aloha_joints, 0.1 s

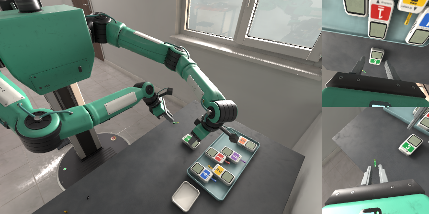R joints 70 -10 -97 83 -135 60 51, 503 300 41, 34 45 -82, 79 -61 -1, 20. L joints 71 29 -75 59 -98 106 28, 673 276 54, -37 3 -93, -3 -100 -2, 60. Torso joints 632. Camera 902 -141 589, -57 53 -63, 70 72 -2
[1.239, 0.507, -1.305, 1.036, -1.718, 1.848, 0.488, 0.54, 1.229, -0.168, -1.695, 1.446, -2.357, 1.042, 0.888, 0.18, 0.632]

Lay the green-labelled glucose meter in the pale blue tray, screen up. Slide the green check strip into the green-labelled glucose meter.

[1.233, 0.506, -1.307, 1.035, -1.723, 1.838, 0.485, 0.54, 1.229, -0.168, -1.695, 1.446, -2.358, 1.042, 0.888, 0.18, 0.632]
